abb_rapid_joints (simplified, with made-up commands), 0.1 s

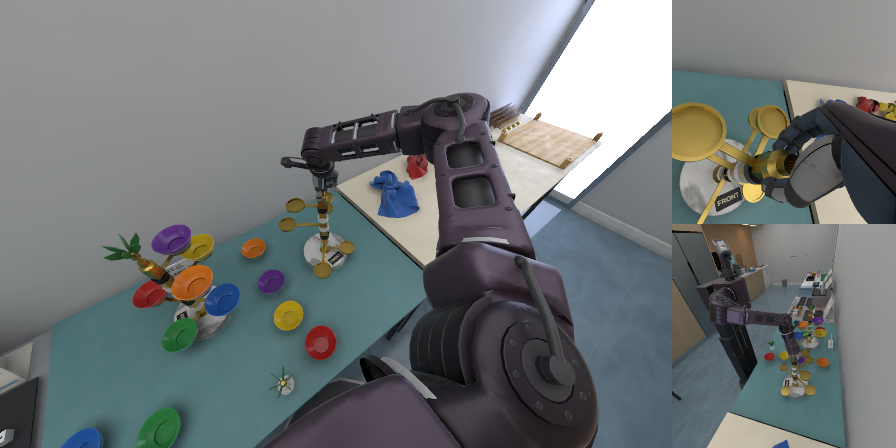R joints 105 51 -123 91 73 -67 90, 547 -302 307, -15 16 -98, 69 -69 -22, 26, tips 12 20 104, 20 57 105, 5 59 105, -9 35 47, -18 35 43. Torso joints 782. Base. Head -36 49. Camera 115 -48 759, 53 -38 -76, -58 -81 0
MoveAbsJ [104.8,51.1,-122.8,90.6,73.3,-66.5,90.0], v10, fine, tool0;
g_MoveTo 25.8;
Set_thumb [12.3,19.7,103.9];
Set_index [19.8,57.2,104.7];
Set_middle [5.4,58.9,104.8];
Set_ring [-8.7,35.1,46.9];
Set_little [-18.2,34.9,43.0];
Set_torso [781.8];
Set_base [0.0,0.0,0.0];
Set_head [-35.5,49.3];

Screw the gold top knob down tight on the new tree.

MoveAbsJ [104.7,50.9,-122.7,90.3,73.7,-67.0,90.2], v20, fine, tool0;
g_MoveTo 11.0;
Set_thumb [14.1,31.6,101.3];
Set_index [19.3,53.6,103.9];
Set_middle [5.2,53.7,102.8];
Set_ring [-8.9,35.3,46.8];
Set_little [-17.8,34.9,42.9];
Set_head [-35.4,49.3];
